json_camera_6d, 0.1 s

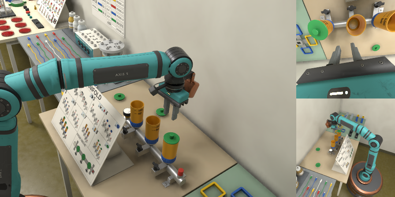R 85 58 1051, -5 80 60, -66 -48 58, 32. Base. Camera 901, 5 -79 -61
{"arm": {"position": [0.085, 0.058, 1.051], "rotation": [-0.753, 0.363, -0.549, -0.656, -0.480, 0.582], "gripper": 0.032}, "base": [0.000, 0.000, 0.000]}

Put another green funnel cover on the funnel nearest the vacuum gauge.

{"arm": {"position": [0.081, 0.043, 1.129], "rotation": [-0.332, 0.556, -0.762, -0.941, -0.244, 0.233], "gripper": 0.032}, "base": [0.000, 0.000, 0.000]}
